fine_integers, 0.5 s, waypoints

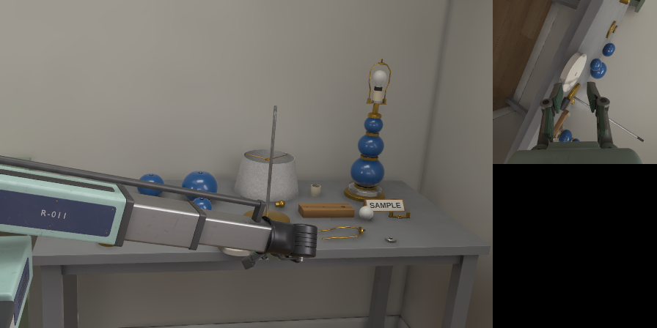R 400 -637 773, 87 27 -42, 25 50 83, 41. Base. Camera -982 -290 1412, 93 -21 -29, -20 -98 7
39996,-63699,77338,8821,19430,9001,4121,0,0,0

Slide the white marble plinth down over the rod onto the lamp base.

39998,-63916,72810,11018,13591,13491,4122,-2,0,0
